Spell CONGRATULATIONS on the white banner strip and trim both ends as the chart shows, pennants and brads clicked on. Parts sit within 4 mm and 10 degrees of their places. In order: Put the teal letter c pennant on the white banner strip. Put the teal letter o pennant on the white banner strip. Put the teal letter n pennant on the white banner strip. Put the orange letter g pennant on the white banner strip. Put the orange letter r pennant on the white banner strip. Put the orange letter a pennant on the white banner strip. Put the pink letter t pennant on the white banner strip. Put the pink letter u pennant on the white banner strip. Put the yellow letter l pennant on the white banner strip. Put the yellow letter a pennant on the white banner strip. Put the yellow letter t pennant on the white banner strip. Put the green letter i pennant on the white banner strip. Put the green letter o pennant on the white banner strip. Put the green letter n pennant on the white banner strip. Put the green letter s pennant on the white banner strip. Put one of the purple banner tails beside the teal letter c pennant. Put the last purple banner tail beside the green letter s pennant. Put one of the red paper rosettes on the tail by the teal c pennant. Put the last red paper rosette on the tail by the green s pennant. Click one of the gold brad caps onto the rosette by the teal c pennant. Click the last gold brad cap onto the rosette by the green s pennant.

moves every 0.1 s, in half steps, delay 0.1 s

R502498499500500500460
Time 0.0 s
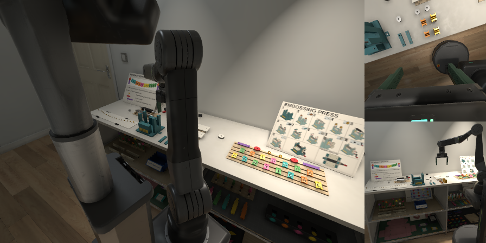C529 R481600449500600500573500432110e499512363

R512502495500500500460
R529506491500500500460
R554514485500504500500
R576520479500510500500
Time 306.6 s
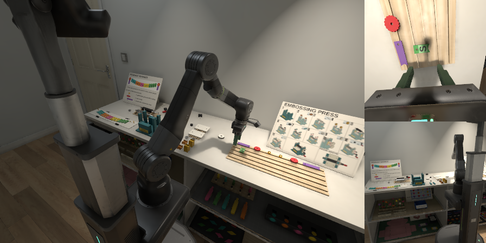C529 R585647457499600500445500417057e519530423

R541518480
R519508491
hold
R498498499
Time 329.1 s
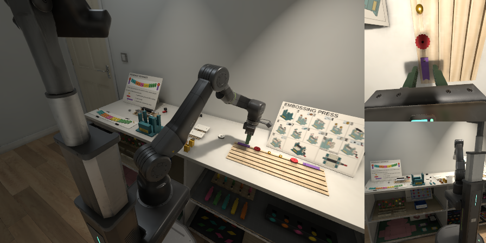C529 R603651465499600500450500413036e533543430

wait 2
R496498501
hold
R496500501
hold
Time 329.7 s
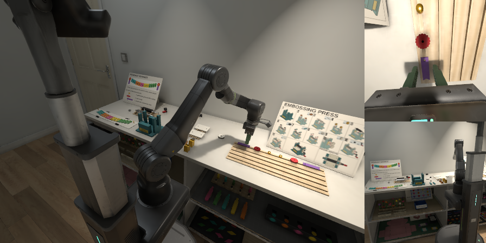C529 R603651465500600500450500413036e533543430

hold
hold
R498514499498500499500
R498530499
R498534499
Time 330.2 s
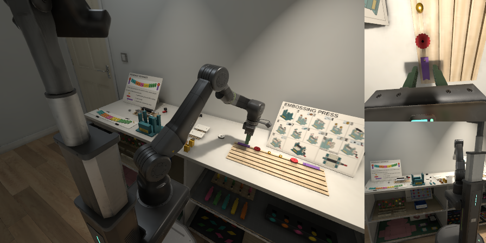C529 R603653466500600500450500413036e533544430

R501528498
R499516498
R498504499
R498498501501500498500
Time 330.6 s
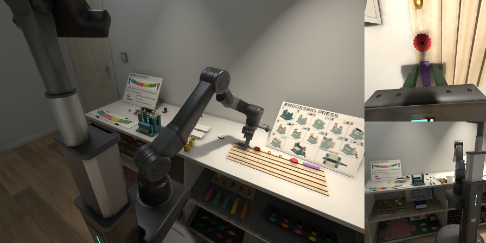C529 R603659465500600499450499413036e535547432

R498498499501500498464
hold
hold
hold
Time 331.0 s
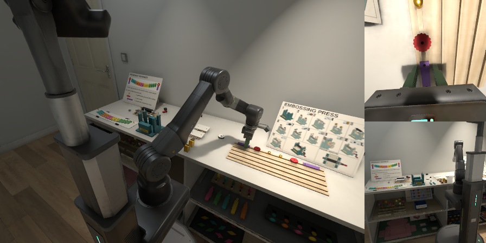C529 R603659465500600500450500413036e535547432

hold
hold
R498494499
R498480499
R498462499
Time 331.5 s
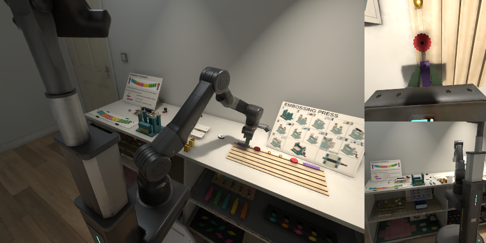C529 R603659465500600500450500413021e535547432

R498444499
R496434499
R496440499
R498454499
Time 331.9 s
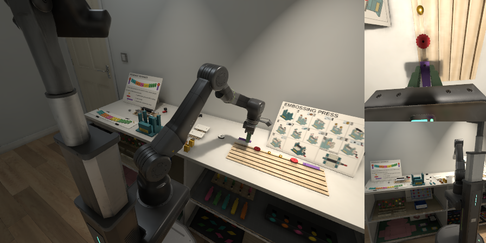C529 R603648465501600500450500413021e531542429

R499474502
R498492499
hold
hold
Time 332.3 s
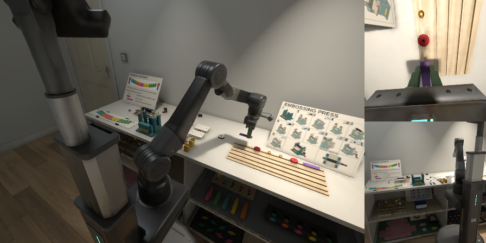C529 R603642466500600500450500413021e530540428

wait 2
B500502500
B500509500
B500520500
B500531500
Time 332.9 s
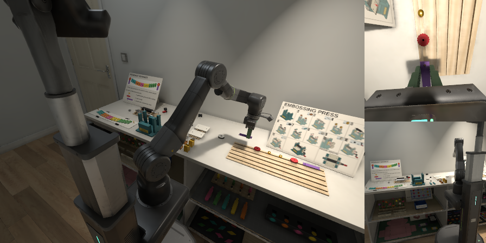C529 R602642466500600500450500413021e529540429

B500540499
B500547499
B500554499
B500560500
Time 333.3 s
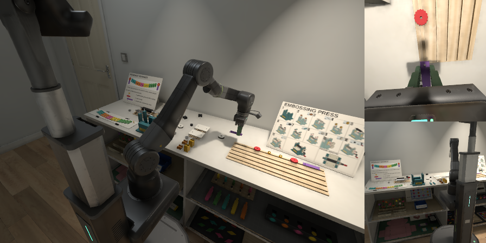C529 R588642474500600500450500413021e514540437

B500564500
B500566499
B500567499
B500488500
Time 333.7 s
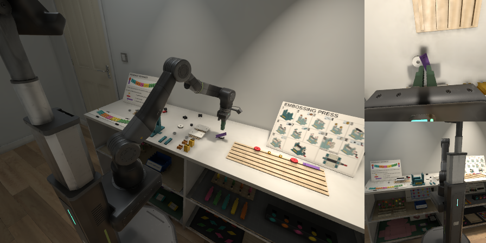C529 R564642488500600500450500414000e491540451

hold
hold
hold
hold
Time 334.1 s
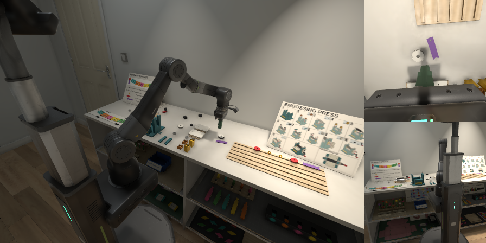C529 R569644485499600500450500414000e494541450

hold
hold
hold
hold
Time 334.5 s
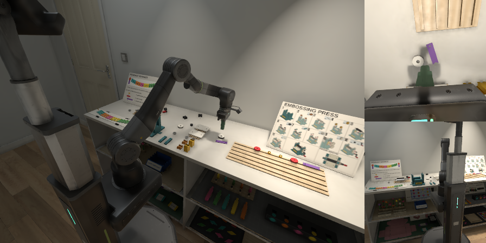C529 R567642487501600500450500414000e494540449

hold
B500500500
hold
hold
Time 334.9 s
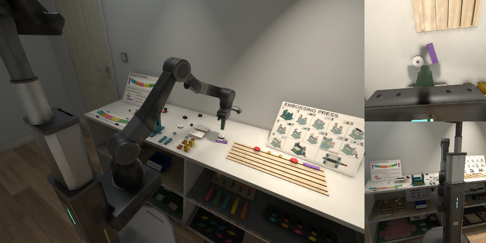C529 R567642486500600500450500414000e494540449

hold
hold
R500508492500492500536
R504518485500484500500
R507524481500478500500
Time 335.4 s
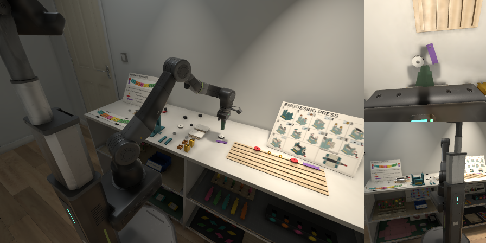C529 R567643486500600500452500412000e494540449

R508526479500474500500
R509530475500474500500
R509534473500478500500
R507530475500488500500
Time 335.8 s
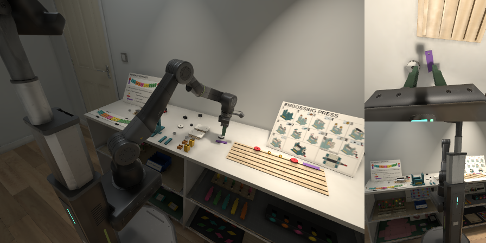C529 R569649481500600500468500405036e497542448

R505524481
R503512490
hold
hold
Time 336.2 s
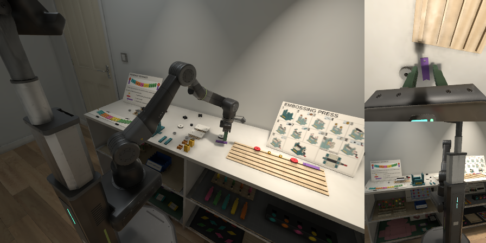C529 R571655477500600500474500404036e500544448

hold
hold
R496514499
R496530501
R496534501
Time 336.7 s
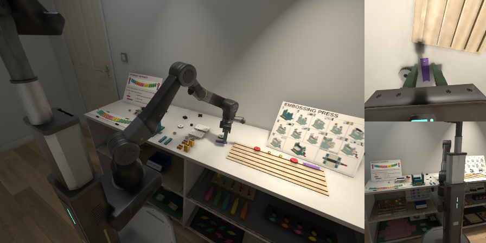C529 R571657477500600500473500404036e500545448

R496530501
R496516499
R498504499
hold
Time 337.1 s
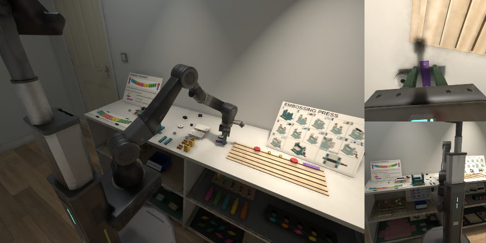C529 R571663478500600500473500404036e502547450

R498498499500500500464
hold
hold
hold
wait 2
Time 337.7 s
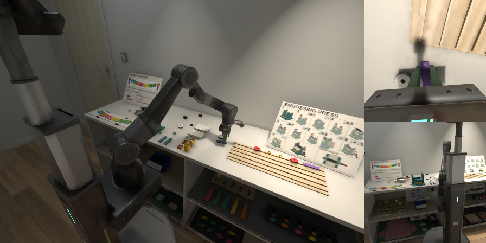C529 R571663478500600500473500404021e502548450

R498494499
R498476499
R498456499
R498434499
R498422499
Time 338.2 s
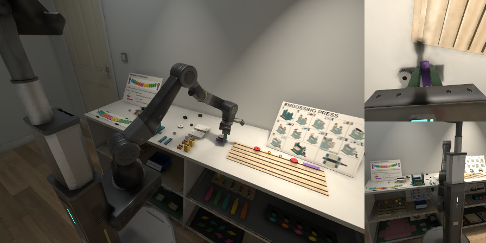C529 R571658478500600500473500404021e501545449

R498428499
R498446499
R498470499
hold
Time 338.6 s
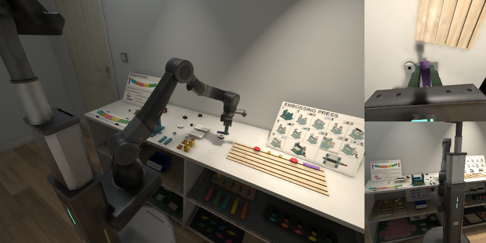C529 R571643478500600500473500404021e496540445

hold
hold
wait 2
B500507500
B500520500
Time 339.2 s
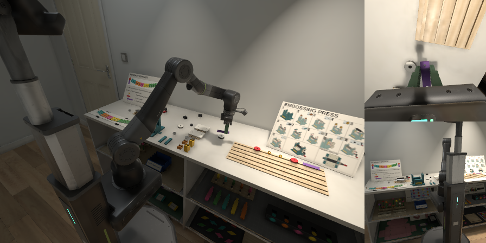C529 R571642478500600500473500404021e496539445

R493496502 B500534500
B500546500
B500554500
B500559499
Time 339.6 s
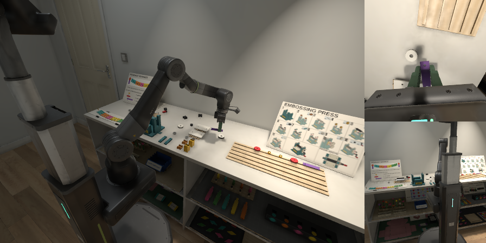C529 R559642485500600500473500404021e484539452

B500560499
B500558500
B500552500
B500543500
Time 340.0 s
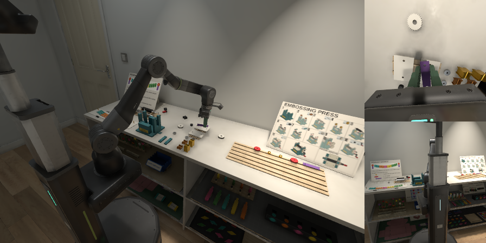C529 R537642498500600500473500404021e462539465

B500531500
B500517500
hold
hold
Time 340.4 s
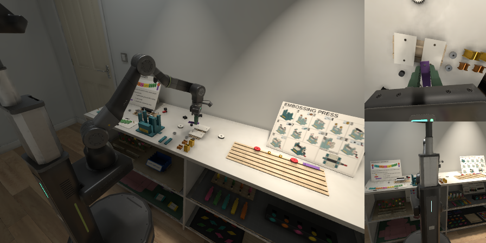C529 R524642505500600499473499404021e450539472

hold
hold
hold
R481494507
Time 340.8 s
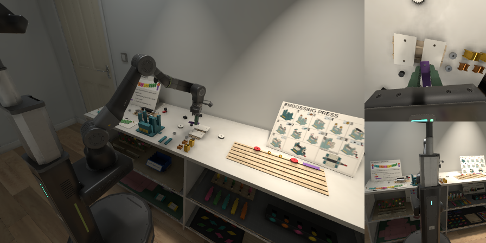C529 R525642505500600500473500404021e450539472

R460490518
R434484530500496500500
R417480540500494500500
R405478545500490500500
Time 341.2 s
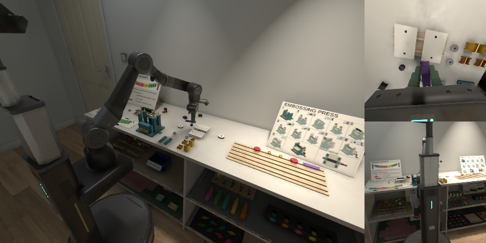C529 R517641508500600500474500403021e445536473

R400480548500486500500
R398482549500482500500
R400486550502480501500
R400488550501480502500
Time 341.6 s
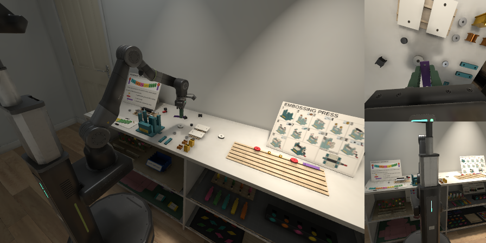C529 R496637519501600499484500401021e431529474

R400490550499478502500
R400492550500476500500
R401496552500474500500
R403496553501474502500
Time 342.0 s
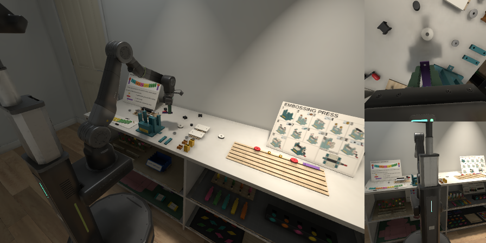C529 R474635530501600500501500400021e419525476

R403498553501474502500
R401500552500474500500
R401500552500472500500
R400502550500472500500
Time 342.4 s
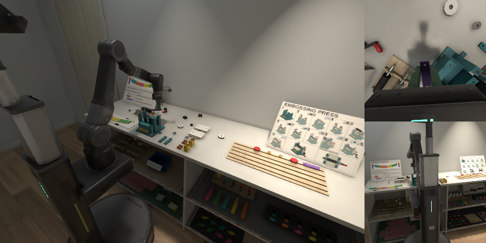C529 R453635542500600500521499402021e409524479

R398502547501472502500
R397504543501470502500
R398506539500470500500
R397508537500472500500
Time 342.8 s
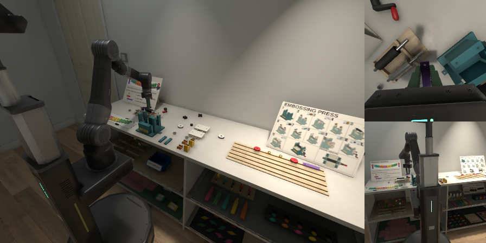C529 R431635553500600500542500409021e400524483

R395508536501474502500
R396510534501474502500
R395512530500472500500
R395512530500474500500
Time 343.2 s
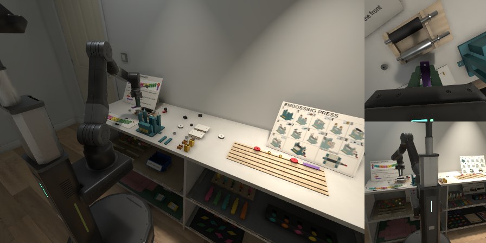C529 R408638561500600500560500420021e390526487

R395512528501476502500
R396512526501476502500
R396512526500478500500
R407510523500482500500
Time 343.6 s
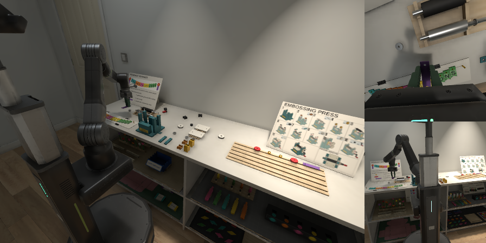C529 R385641568500600500574500433021e380530492

R418510519501484502500
R416510521501486502500
R404512524502486501500
R398516526500486500500
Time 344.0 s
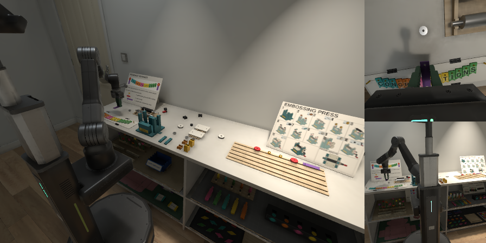C529 R365643573500600500582500443021e370534496

R395514528499490502500
R395514528
R396514526502498501500
R398514524
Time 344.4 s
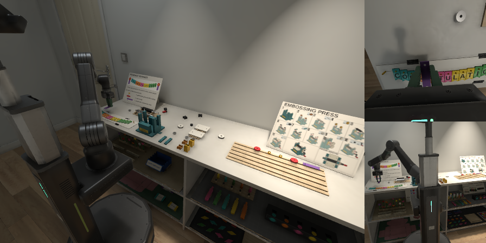C529 R342647580500600499586499449021e358543501

R406512525
R429510518
R451506512
R474502505
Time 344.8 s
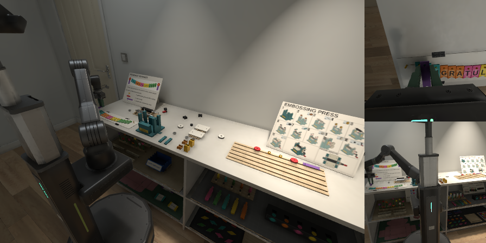C529 R322650585501600500586499450021e347552505

hold
hold
hold
hold
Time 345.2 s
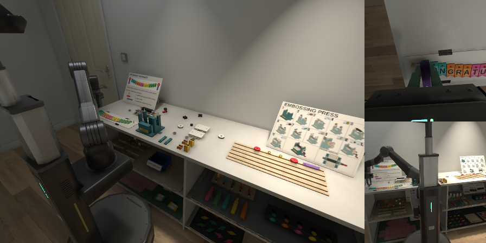C529 R318651586500600500586500450021e345554505

hold
R505498495
hold
hold
hold
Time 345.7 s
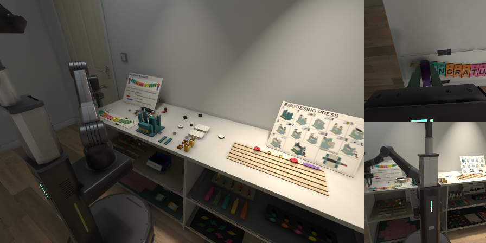C529 R319651586500600500586500450021e346554505

R489500501
R474502505
R461506508
R454508510499500502500
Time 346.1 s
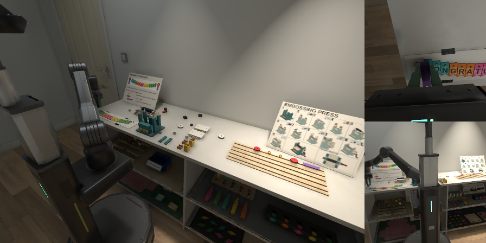C529 R315651587500600500586500450021e344556506

R463514507
R479518503
R492518500
R499516498
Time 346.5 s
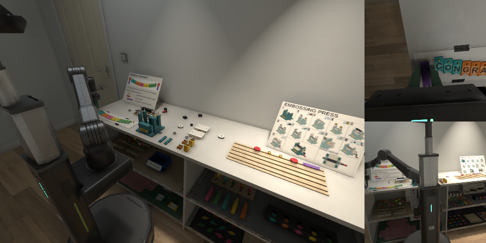C529 R308655588500600499586500450021e340562508

R501518498
R501522498
R501522498
R501516498
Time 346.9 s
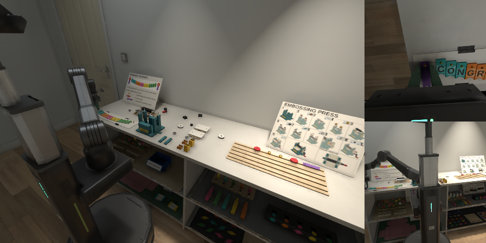C529 R308660588500600499586500450021e339564509

hold
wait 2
R502498499500500500510
R502498499500500500508
hold
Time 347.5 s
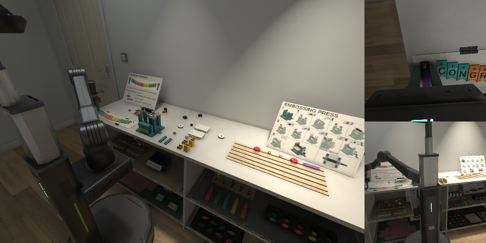C529 R308662588500600499586500450021e339565509

R501498498
R501496496
R505480495
R514462493
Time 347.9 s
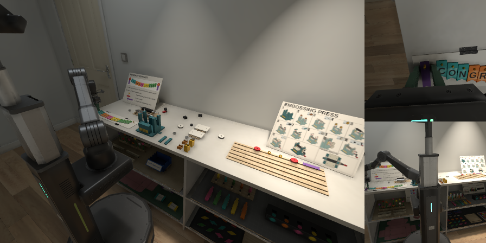C529 R308661588500600499586500450029e339565509

R540448484
R566442472
R586446465500496500500
R595456461500490500507
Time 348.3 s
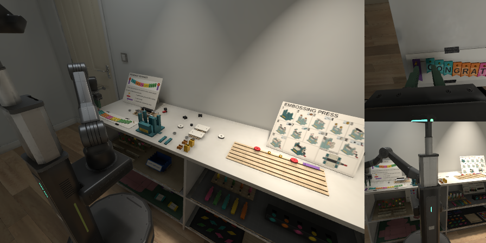C529 R316652585499600500586500450029e345555505

R600464461500486500500
R602468459501484498500
R602470459501482498500
R602470459500482500500
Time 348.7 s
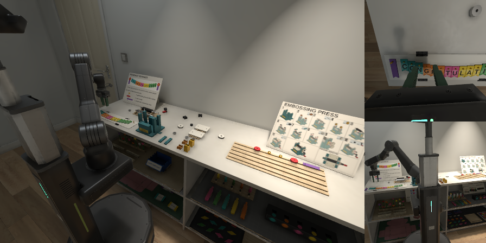C529 R338644577499600500591501458036e357540498

R602470459498480499500
R602472459499478498500
R602472459501478498500
R602470459500478500500
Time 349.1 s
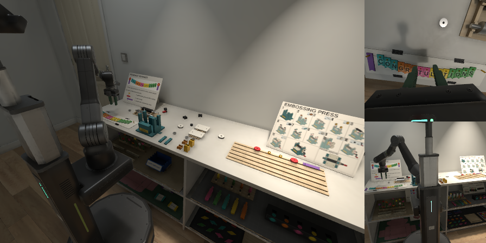C529 R360638568500600500596500473036e369530490

R602470459500476500500
R602470459501474498500
R602470459499474498500
R600472459498474499500
